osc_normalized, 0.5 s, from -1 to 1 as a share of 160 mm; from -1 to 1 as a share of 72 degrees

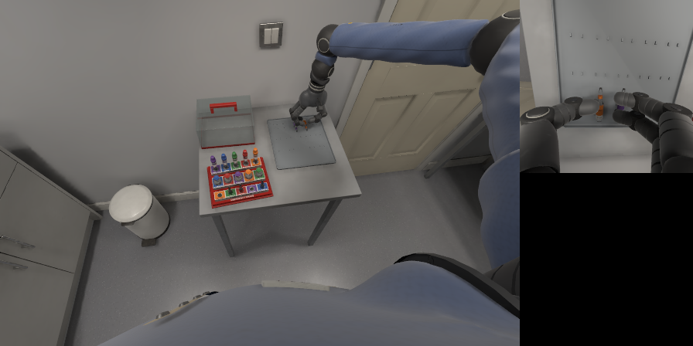R 849 -319 898, -1 8 -100, 0 100 8, 20, tips 0 -22 158, 15 20 160, -15 21 160. Base. Head -8 57. Camera 128 -16 1676, 53 -7 -84, -14 -99 0

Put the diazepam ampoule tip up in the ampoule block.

[0.074, -0.041, -0.095, -0.003, 0.000, -0.002, 0.73, 0.000, 0.000, 0.000, 0.000, 0.000, 0.000, 0.000, 0.000, 0.000, 0.000, 0.000, 0.000, 0.000, 0.000]
